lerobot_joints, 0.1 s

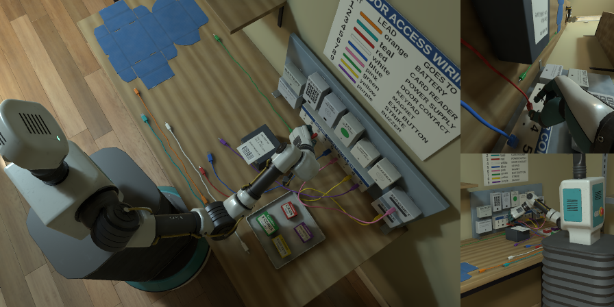R joints 41 23 81 54 -74 -100, 673 -323 80, 73 -15 -66, 15 99 -6, 9, tips 15 30 124, 15 64 125, 6 44 71, -10 41 64, -21 39 57. Torso joints 316. Base. Camera 166 -514 1216, 22 29 -93, 72 -70 -5
{"j1.pos": 40.9, "j2.pos": 23.4, "j3.pos": 81.5, "j4.pos": 54.0, "j5.pos": -73.9, "j6.pos": -99.6, "grip.pos": 9, "thumb_x.pos": 15.3, "thumb_y.pos": 29.9, "thumb_z.pos": 124.5, "index_x.pos": 15.2, "index_y.pos": 63.7, "index_z.pos": 125.3, "middle_x.pos": 6.3, "middle_y.pos": 44.3, "middle_z.pos": 71.1, "ring_x.pos": -9.9, "ring_y.pos": 40.7, "ring_z.pos": 64.3, "little_x.pos": -21.1, "little_y.pos": 39.0, "little_z.pos": 57.4, "t1.pos": 316.4, "forward.pos": 0.0, "left.pos": 0.0, "turn_left.pos": 0.0}

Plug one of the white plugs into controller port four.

{"j1.pos": 32.0, "j2.pos": 27.1, "j3.pos": 97.4, "j4.pos": 50.6, "j5.pos": -74.0, "j6.pos": -85.9, "grip.pos": 10, "thumb_x.pos": 15.4, "thumb_y.pos": 28.9, "thumb_z.pos": 124.5, "index_x.pos": 15.2, "index_y.pos": 64.0, "index_z.pos": 125.7, "middle_x.pos": 6.3, "middle_y.pos": 44.3, "middle_z.pos": 73.1, "ring_x.pos": -9.9, "ring_y.pos": 40.7, "ring_z.pos": 66.3, "little_x.pos": -21.1, "little_y.pos": 39.0, "little_z.pos": 59.4, "t1.pos": 316.4, "forward.pos": 0.1, "left.pos": 0.0, "turn_left.pos": 0.0}
